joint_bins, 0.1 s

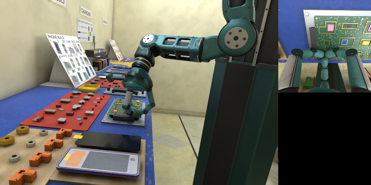R joints 55 -19 108 40 -90 89, 244 -109 23, 0 0 -100, -80 -59 0, 7, tips 0 -12 136, 10 6 137, -10 6 137. Torso joints 813. Base. Camera 474 457 262, -38 -89 -25, -93 37 9

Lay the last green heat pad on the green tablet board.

128 129 127 128 128 128 5 128 128 128 128 128 128 128 128 128 128 128 128 128
